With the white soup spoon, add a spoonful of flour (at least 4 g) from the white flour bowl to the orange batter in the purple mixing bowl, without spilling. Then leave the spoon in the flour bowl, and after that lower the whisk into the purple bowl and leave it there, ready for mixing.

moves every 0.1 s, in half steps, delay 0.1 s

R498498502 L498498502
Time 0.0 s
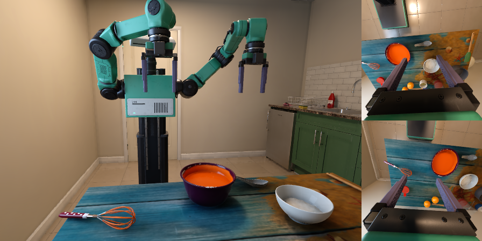C510 R484506400500600500599500513080e424459442 L571506434500600500599500513080e556460506

R498494502 L498494502
R498484502e502486500 L496482502e500484498
R496470502e500468498 L496468502e500468498
R496456504e500460498 L498456504e500458498
R496446504e506460500 L498446504e498456496
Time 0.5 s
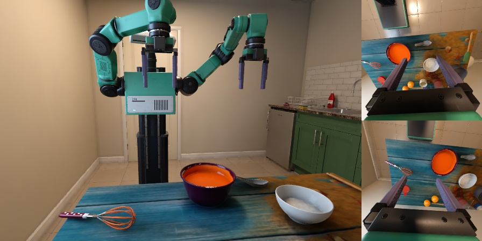C510 R484501400499600500599501513080e424456442 L571502434500600500599500513080e556457506

R498448502e506460502 L498448502e498456496
R498456502e504460500 L498456502e500458496
R498458502e502460498 L498458502e500460498
R496460502e500460498 L496458502e502460498
R496456502e502460500 L496456502e500458498
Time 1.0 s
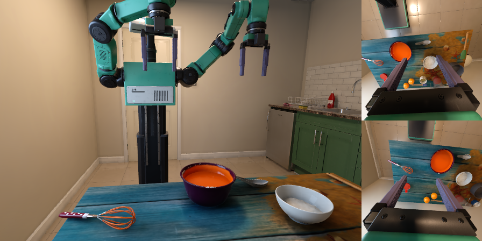C510 R484488400499600500599501513080e425444443 L571489434500600500599500513080e556445506

R496458502e502460500 L496458502e500458498
R498458504e502460498 L498458502e500460498
R498464502e500460498 L498462502e502460498
R498476502e498466498 L498474502e502466500
R496490502
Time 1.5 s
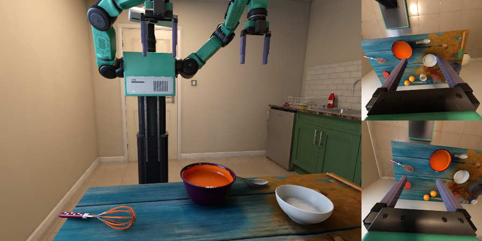C510 R484477400500600500599500513080e424433442 L571478434500600500599500513080e556434506

hold
hold
hold
hold
L496496504
Le518518498
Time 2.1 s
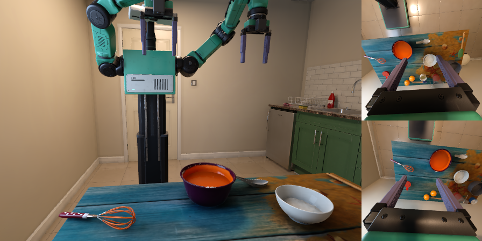C510 R484477400499600500599500513080e424431442 L571478434500600500599500513080e556432506

Le532536494
Le532542492
L498502502500500500467e530542490
L498518502500496498500e528544494
L498538502498490496500e524542502
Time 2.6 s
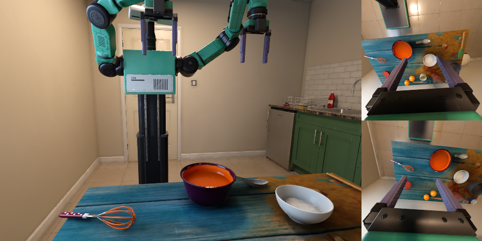C510 R484477400499600500599501513080e424431442 L571478434500600500599500513080e563440505

L496562500496486496500e520542512
L496582500494482494500
R498498504 L496594500494480492500
L496598498494478492500e504518518
L496600498494474492500e496496516
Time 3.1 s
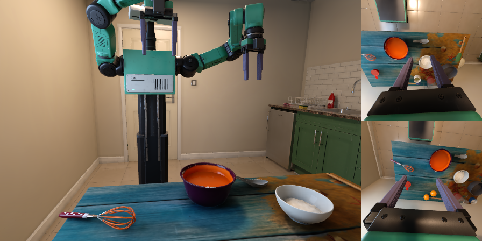C510 R484477400500600500599500513080e424431442 L571497434505600497596496527047e568453509

L496600500494472492500
L494598498492470490500
L494598496490468488500
L494598494490464488500
L494598492488460486500
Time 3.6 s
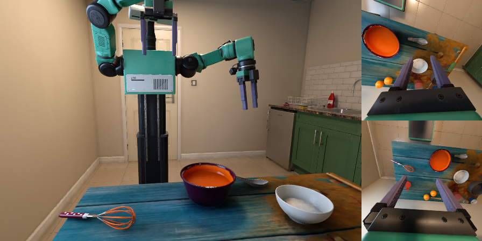C510 R484477400500600500599500513080e424430442 L570525432515599493585491552047e568452510

L492598492488456486500
L490598492488454484500
L492594490486452484500
L492588490486452484500
L492578492486450482500
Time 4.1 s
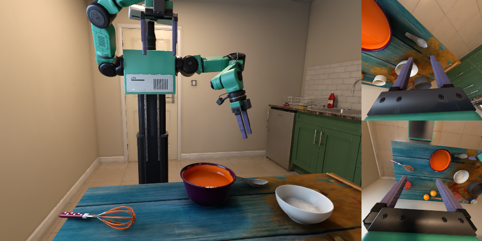C510 R484477400499600500599500513080e424430442 L568552430530595493556488582047e573472501

L490570494488448482500
L488566492488450482500
L486566492488452482500
L486564494488456484500
L490558496490462486500
